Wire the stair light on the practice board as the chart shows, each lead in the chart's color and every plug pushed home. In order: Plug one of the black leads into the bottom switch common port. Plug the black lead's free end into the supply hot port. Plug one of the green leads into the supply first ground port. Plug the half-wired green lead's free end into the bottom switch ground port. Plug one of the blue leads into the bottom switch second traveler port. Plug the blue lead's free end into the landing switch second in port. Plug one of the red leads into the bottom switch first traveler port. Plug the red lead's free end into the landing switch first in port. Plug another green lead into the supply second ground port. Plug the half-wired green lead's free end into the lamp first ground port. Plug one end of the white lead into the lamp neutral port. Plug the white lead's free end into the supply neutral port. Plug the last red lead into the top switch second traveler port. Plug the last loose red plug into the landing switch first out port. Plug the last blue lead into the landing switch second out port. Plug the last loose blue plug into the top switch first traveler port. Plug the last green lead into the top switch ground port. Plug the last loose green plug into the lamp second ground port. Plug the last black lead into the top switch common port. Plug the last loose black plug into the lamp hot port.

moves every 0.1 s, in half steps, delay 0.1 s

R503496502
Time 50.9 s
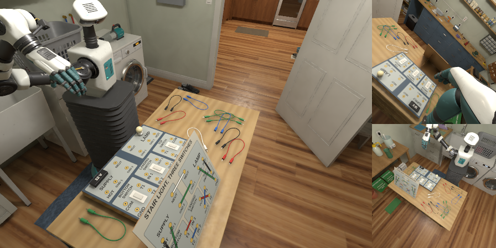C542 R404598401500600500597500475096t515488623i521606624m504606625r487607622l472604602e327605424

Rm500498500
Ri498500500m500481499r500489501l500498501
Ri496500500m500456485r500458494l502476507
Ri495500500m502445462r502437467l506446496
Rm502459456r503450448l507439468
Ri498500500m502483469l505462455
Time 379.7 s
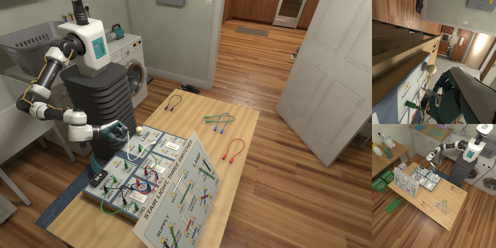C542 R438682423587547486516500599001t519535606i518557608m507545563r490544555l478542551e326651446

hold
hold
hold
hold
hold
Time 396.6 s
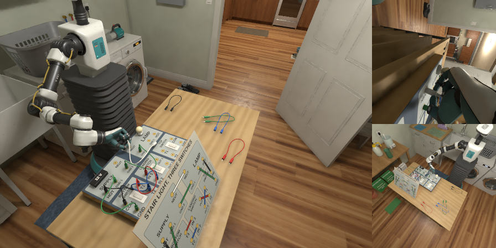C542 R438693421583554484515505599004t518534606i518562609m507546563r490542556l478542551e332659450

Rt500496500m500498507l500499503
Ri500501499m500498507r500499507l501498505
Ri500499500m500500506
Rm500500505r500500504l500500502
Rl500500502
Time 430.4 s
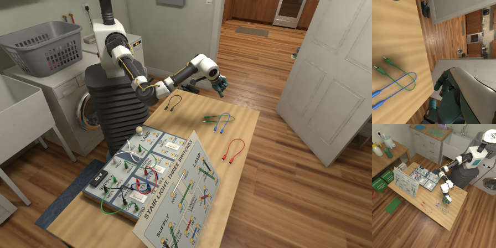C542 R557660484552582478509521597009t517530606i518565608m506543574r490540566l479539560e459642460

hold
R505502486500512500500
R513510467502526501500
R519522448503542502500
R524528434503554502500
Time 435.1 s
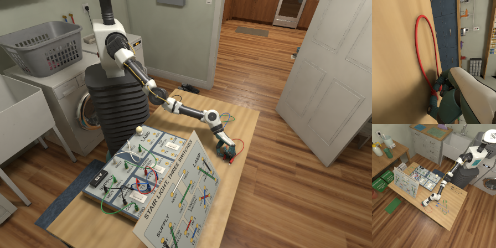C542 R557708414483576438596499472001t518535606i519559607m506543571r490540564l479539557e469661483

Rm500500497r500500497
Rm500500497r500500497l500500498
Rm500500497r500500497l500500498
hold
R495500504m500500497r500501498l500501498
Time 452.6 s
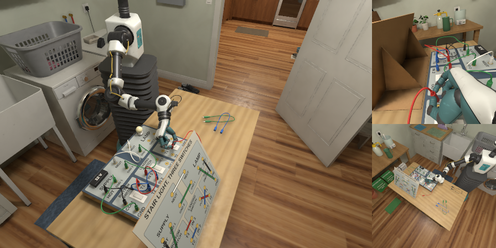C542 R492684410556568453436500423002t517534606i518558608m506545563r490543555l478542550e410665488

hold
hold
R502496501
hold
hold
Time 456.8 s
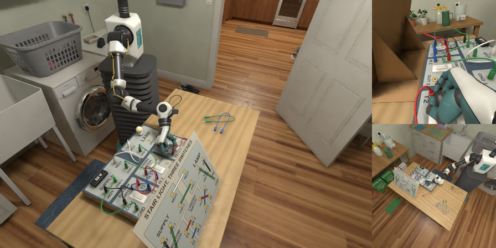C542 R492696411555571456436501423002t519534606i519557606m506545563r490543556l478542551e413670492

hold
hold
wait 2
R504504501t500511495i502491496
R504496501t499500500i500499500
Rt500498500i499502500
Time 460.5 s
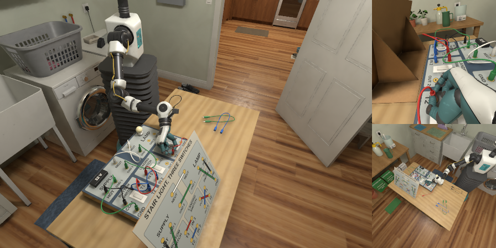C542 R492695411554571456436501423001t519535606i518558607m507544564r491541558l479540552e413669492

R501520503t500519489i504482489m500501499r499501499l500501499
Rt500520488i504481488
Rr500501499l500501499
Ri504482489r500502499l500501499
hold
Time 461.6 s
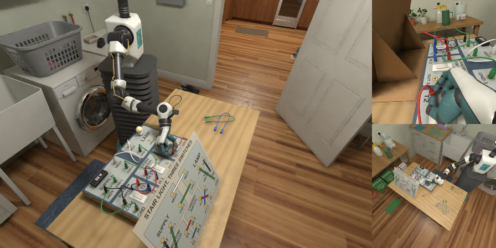C542 R492696411554572456436502423003t519533606i518559607m507545563r490542556l478542550e413670492

R503486499t500499500
R500484500
R500484500i500501500m500500501r500500501l500499501
Rt499500500m500499505r500499502l501497503
R501494503t499499500m500498507r500498506l500499504
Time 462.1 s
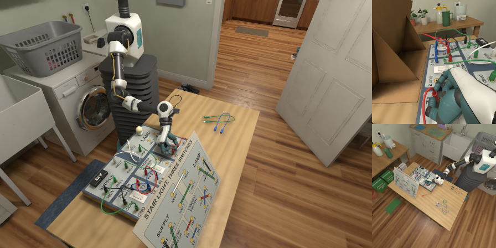C542 R493694410554572456436501423007t519532606i518562607m507545563r490542556l478541551e414669492

Rm500499507r500499504l500499503
Rm500500506l501500505
Ri499501500r500500502
R494496501m500500503l501500504
R492498502r500500502l500500502
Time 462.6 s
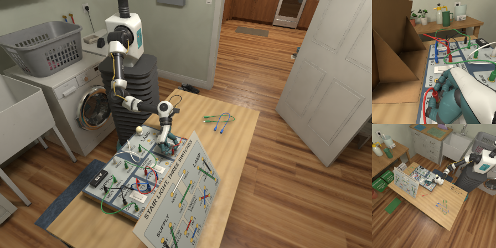C542 R493694410554572456436501423007t518531606i518563607m507543573r490541562l479539558e414669492

R493498503r500500502
Rr500500502l500500501
Rr500500502
Rr500500502
Rt499505500i500495500
R501494503
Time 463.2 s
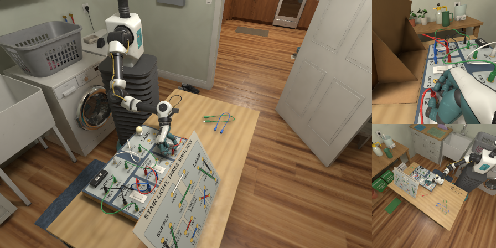C542 R492694410554572456436501423007t518531606i518563607m507543574r490540566l479539560e412669491

R503494502t500504500i501495500
Rt500497500i500495500
Rt501501498i501497498
Rt502510494i502491494m500500498r500500497l500500498
Rt502518490i503486490m500500497
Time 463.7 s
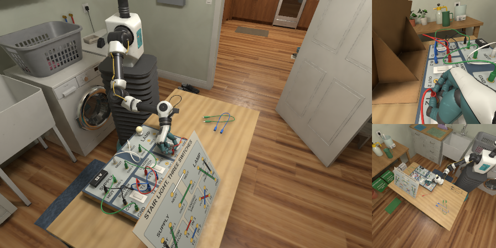C542 R492694410554572456436501423002t517533606i519558607m507543574r490540566l479539560e413669491

Rt502519489i503484489m500500497r500500497l501500497
Rt503520488i504482488m500500497r500500497
Ri503481488m500500497r500500497l501501497
R498502503m500500497r500500497
R498508503m500500497r500500497l500500498
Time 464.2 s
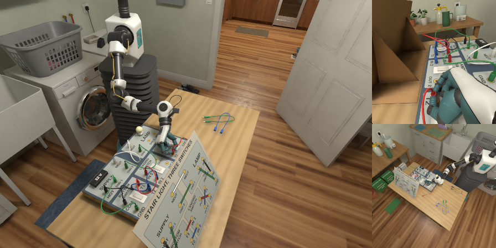C542 R492694410554572456436501423001t517535606i519558608m507543569r490540561l479540555e413669491

R499514504m500500497l500500498
R499520504m500500497r500501497l500500498
R501524503
R501526503t501519488m500501498l500501498
R501524503
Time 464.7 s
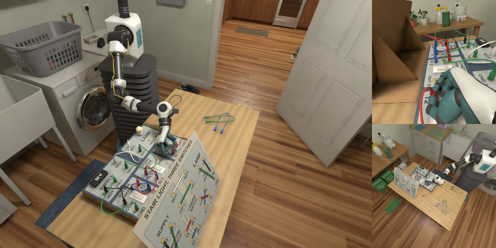C542 R492695411555571455436501423001t520535606i519558608m507543565r491541557l479540552e413669492

R502520501m500501498r499501499
hold
hold
R502504501
R502496501
R502492501
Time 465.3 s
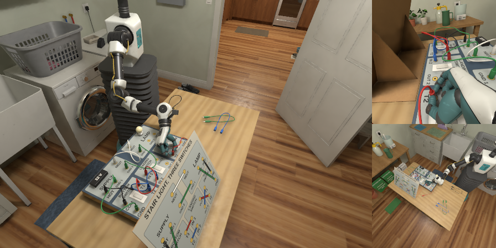C542 R492696411554571456436501423001t520535606i519558608m507544563r490542556l478541551e413670493

R503490502
hold
Rt500519488i504481486m500501500r500501499l500501500
hold
hold
Rt500510495i502489494
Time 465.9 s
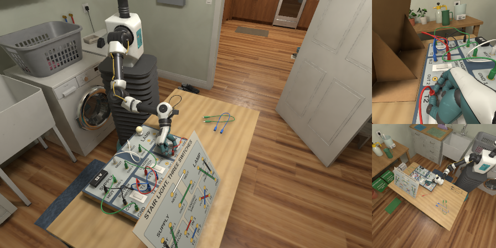C542 R492696411554572456436501423001t519535606i518558608m507545563r490543556l478542551e413670492

R502492501t501500500i500499500m500499500r500499500l500499500
Rt501498500i500502500
Rt501495500i500504500
Rt500494500i500507499m500499503r500499502l501500501
Rt499496500i499506499m500499506r500499504l501498503
Ri500503499m500498507r500499507l501498505
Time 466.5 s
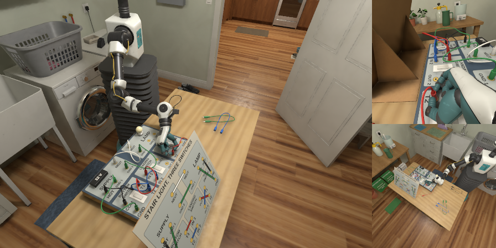C542 R492695411554572456436501423007t519531606i518562608m507544563r490541556l478541551e413669492

Rt499500500m500500506l500499503
Ri500499500m500501505r500499503l500500502
Rm499501504r500500502l500500502
Rr500500502
Rm500500501r500500502
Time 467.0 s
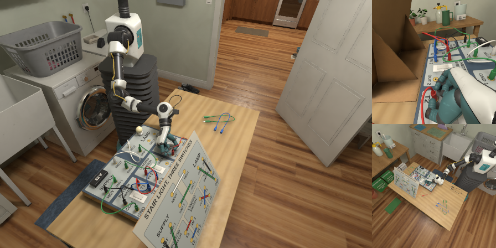C542 R492696411554572456436501423010t518529606i518565608m506544573r490540563l478539556e413669492

R497492505r500500502l501500502
R490482510
R483468515
R478452519l500500501
R479434520
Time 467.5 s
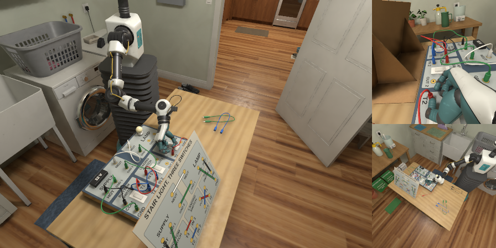C542 R490691413554572456436501423010t518529606i518565608m506543574r490540566l479539559e409667490

R483418518
R492414519507502500500
R501420530520506499500
R513430548533508498500
R525438566546506500500
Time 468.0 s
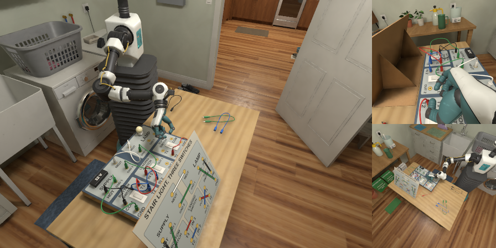C542 R487672419554575461434509426010t518529606i518565608m506543574r490540566l479539559e401649478

R529448571548502501500
R526460564538498502500
R518472544526496501500
R508486520
hold
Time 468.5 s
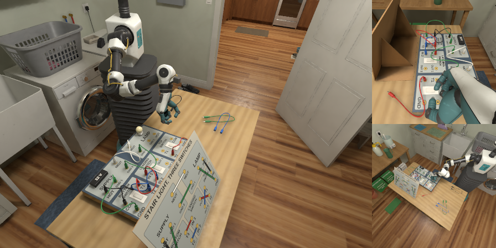C542 R493662434553584486433531433010t518529606i518565608m506543574r490540566l479539559e414649479

hold
hold
B499499502
B497495509
B494489519
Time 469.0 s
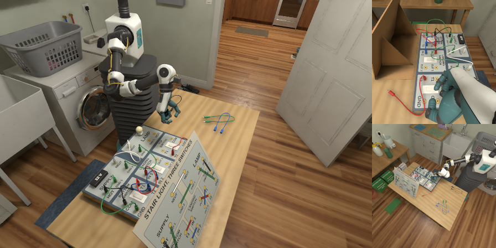C542 R493662435553584487433531432010t518529606i518565608m506543574r490540566l479539559e415650479

B491483528
B489478536
B487473544
B484469551
R499496504 B483466556
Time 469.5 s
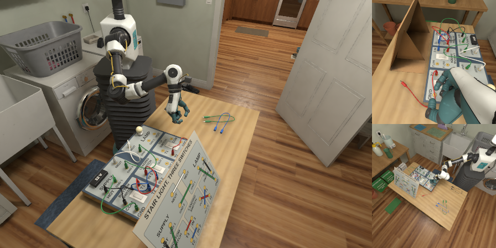C542 R507662436554584494443531424010t518529606i518565608m506543574r490540566l479539559e422649471

B483465558
B483464559
B483465559
B483466557
B484468553
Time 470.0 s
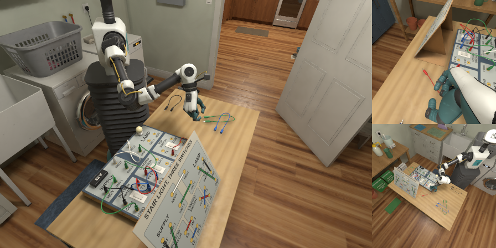C542 R529662443554584506461531413010t518529606i518565608m506543574r490540566l479539559e438649459

B486471547
B488475541
B490481533
B493487522
R500494507 B496492513
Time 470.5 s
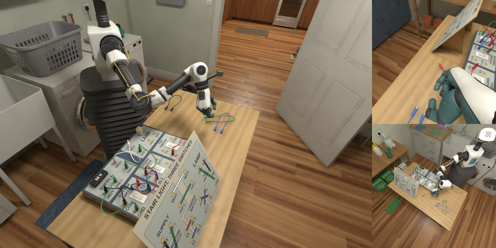C542 R543662451552584515475532408010t518529606i518565608m506543574r490540566l479539559e452650452

hold
hold
hold
hold
hold
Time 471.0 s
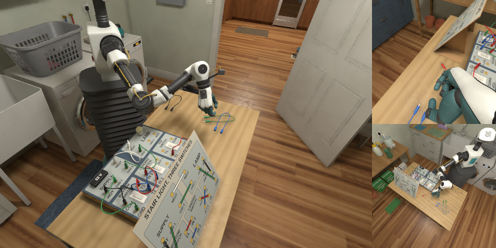C542 R544662452552584515476531408010t518529606i518565608m506543574r490540566l479539559e455650451

R502502479498510499500
R508508457498520499500
R510520432497532498500
R511528413495540497500
R503540407493544500500
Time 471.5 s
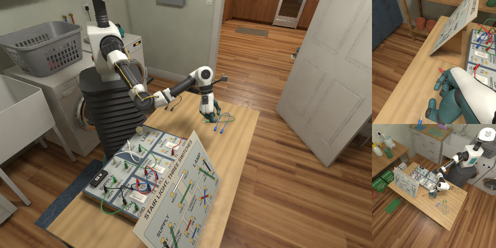C542 R546666440555584505461530413010t518529606i518565608m506543574r490540566l479539559e456651454

R492548409492546504500
R480556419489546509500
R471562429485542514500
R461570444484538520500
R454576457483536525500
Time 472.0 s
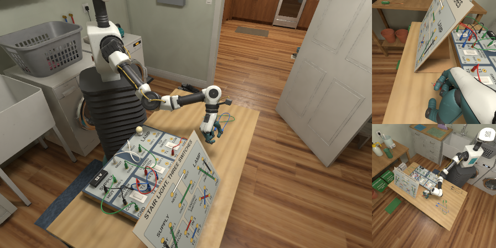C542 R543681416544587477428519433010t518529606i518565608m506543574r490540566l479539559e464656463

R459574475484528523500
R470568487488518518500
R482552495493508510500
R492532502
R493514503
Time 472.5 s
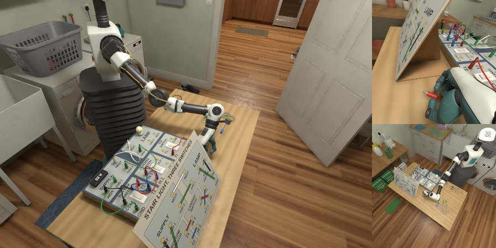C542 R535699410524589462416500446010t518529606i518565608m506543574r490540566l479539559e471657474

hold
hold
hold
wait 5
R485512497497500501500
R477528491
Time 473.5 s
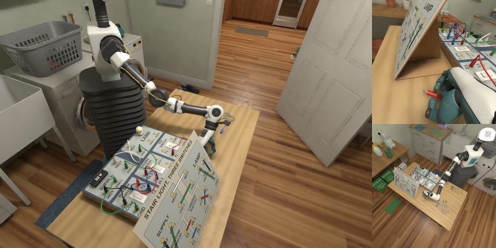C542 R535701410525589462416500446010t518529606i518565608m506543574r490540566l479539559e470658475

R478530493
R488522497
R494520501
R495518504
hold
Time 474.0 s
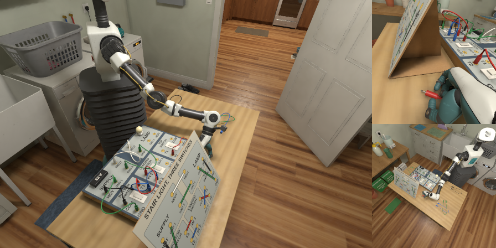C542 R532709408524589461416500446010t518529606i518565608m506543574r490540566l479539559e468661475

R496500502
R496500502
Rt499500501
Rt499505501i500495501
hold
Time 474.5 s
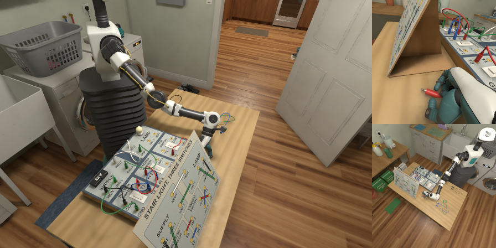C542 R532709409525589461416500446009t518530606i518564607m506543574r490540566l479539559e469661475

Ri501495500
Rt500502500i501495500
Ri501495500
Rt500500499i500497498
Rt500508495i501491494m500500498r500501498l500500498
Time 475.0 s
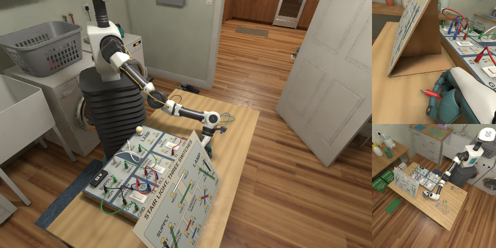C542 R532709409524589461416500446002t518533607i519558608m507543574r490540566l479539559e469661475

Rt502515491i503486490m500500497r500500497l501500497
Rt502517491i503485491m500500497r500500497
Rt502518491i504484491m500500497r500500497l501501497
Rm500500497r500500497
Rm500500497r500500497l500500498
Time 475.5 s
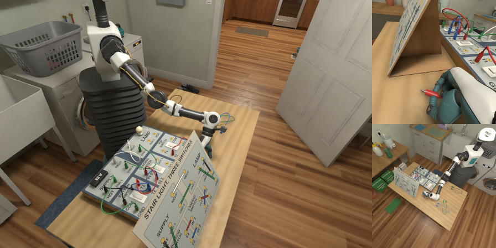C542 R532710408524589461416500446000t518535605i519556607m507544570r490540562l479540556e469661475

Rt502518490m500500497r500500497l500500498
hold
R496494502m500500497r500501497l500501498
R496486502
R496468502t501516491i503485491m500500497l500501498
R496448502t501511494i502489494m500501498r499501498
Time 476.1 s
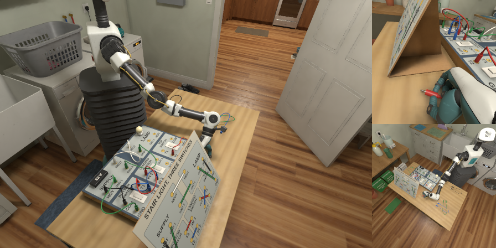C542 R532709408524589461416500446000t518535606i518557608m507544565r490541557l479541552e468661475

R496430502t501507496i502492496m500501498
R498422503500498500500m500501499r500501499l500501499
R509430511503488499500r500502499
R526444523506476499500
R540460534506460499500
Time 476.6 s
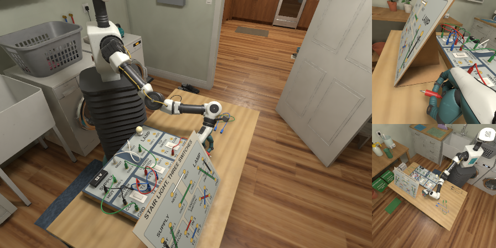C542 R533693410526589463418500443001t518534606i520557608m507545562r490542556l478542550e466659469

R549470541506448502500
R547470542504442505500
R540464537497442508500
R530460530490444510500
R520458524488446514500
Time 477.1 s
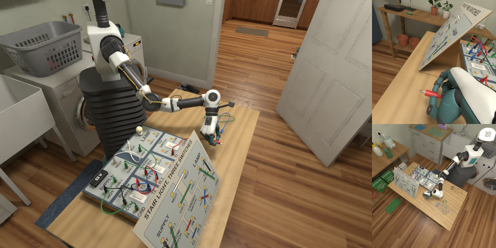C542 R545684420536591480452500413001t518534606i520557608m507545562r490543555l478542550e463660467

R510456521483448518500
R500456517478450521500
R493460514476454525500
R487462513474456528500
R480468515471460531500
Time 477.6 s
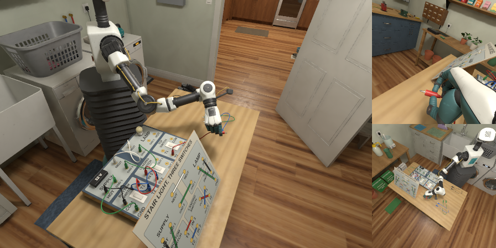C542 R548674425528594479498479402001t518534606i520557608m507545562r490543555l478542550e457660460

R473474518472462534500
R468484519472464537500
R463492523473468540500
R455500527472470544500
R450510531476470546500
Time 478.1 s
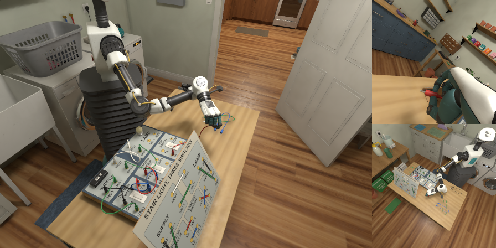C542 R540669429507592461541461417001t518534606i520557608m507545562r490543555l478542550e450658453

R444520536482474548500
R437526539484476548500t502510495i501491495
R445526535487480540500t502509495
R456520526491486530500t502511494i501490494
R477510516498494518500t501510495
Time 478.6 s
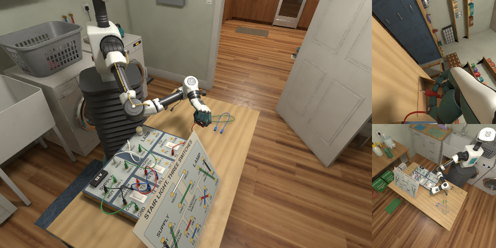C542 R524674436483581443573471438001t518534606i520557608m507545562r490543555l478542550e441659449

Rt501508496i499492495
hold
hold
Ri501493496
hold
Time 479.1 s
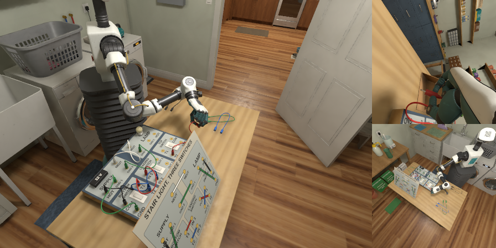C542 R521676438479578442577477440001t519534606i519556607m507545562r490543555l478542550e440660450

R501498503
hold
R501498503
R501498503
hold
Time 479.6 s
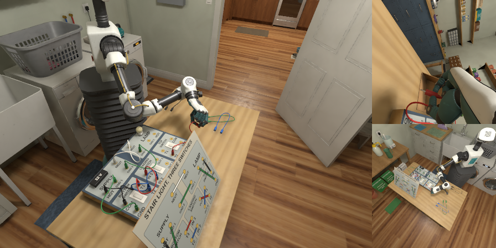C542 R521676438478578442577477440001t519534606i519556607m507545562r490543555l478542550e440661450

hold
R501496503
R502496504
R502496504 B500501498
R504496505 B500501497
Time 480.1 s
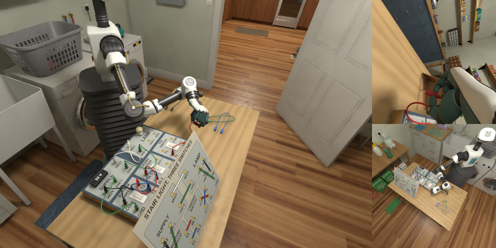C542 R521676438478578442577477440001t519534606i519556607m507545562r490543555l478542550e441662451

R505496506500498500500 B501501496
R507498507 B501502496
R510498507498498499500 B500503495
R510496510498496499500 B500503494
R510496510 B501503492
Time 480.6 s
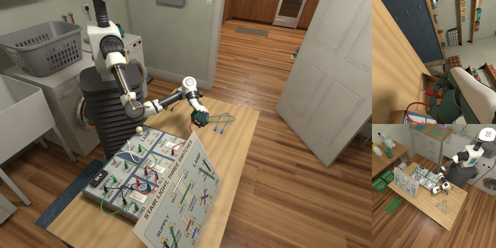C542 R522676438479578442577476440001t519534606i519556607m507545562r490543555l478542550e440665454

R513498509500496500500 B501503492
R515498510 B501504491
R517496511500496500500 B501504490
R517496514500496500500 B501505489
R517496514500494500500 B501505489
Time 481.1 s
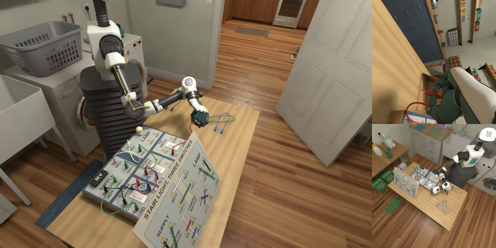C542 R522676438479578442577477440001t519534606i519556607m507545562r490543555l478542550e440669460

R519496515498494499500 B501505488
R521496515498494499500 B502505487
R523498516500494500500 B502506486
R525498517500494500500 B502506485
R525496517500494500500 B501507484
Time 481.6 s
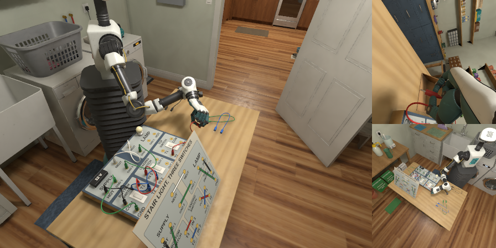C542 R522676438479578441577477441001t519534606i519556607m507545562r490543555l478542550e440672468

R526496518500494500500 B502507484
R525496520498494499500 B502507483
R530498520498492499500 B502507482
R530498520500492500500 B502508482
R530496520501492498500 B502508481
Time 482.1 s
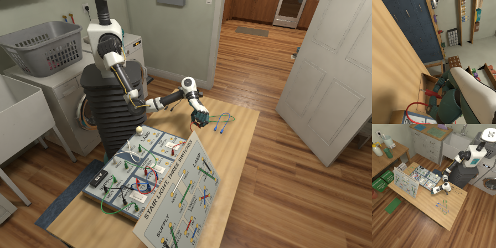C542 R522676438478578441577476440001t519534606i519556607m507545562r490543555l478542550e440675477

R530496523501492498500 B502508480
R533496523500492500500 B502509480
R533496523500490500500 B502509480
R532496524498490499500 B502509479
R535496524498490499500 B503509478
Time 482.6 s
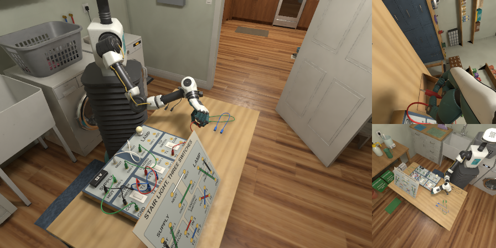C542 R522676439479578442577477441001t519534606i519556607m507545562r490543555l478542550e441676486

R536498522500492500500 B503509478
R536496525500492500500 B502509478
R538496526501490498500 B502510477
R535494527500490500500 B503510477
R538494526498490499500 B503510476
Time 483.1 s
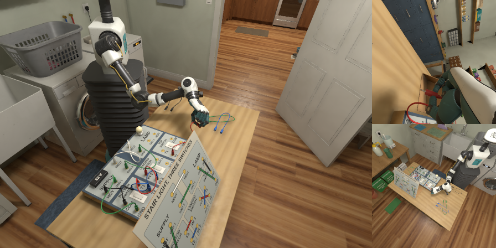C542 R522676439479578442577477440001t519534606i519556607m507545562r490543555l478542550e442676494

R540498527498490499500 B503510476
R538498526500490500500 B503510475
R540496527501488498500 B502510475
R538496526501488498500 B502510476
R538494526500490500500 B503511476
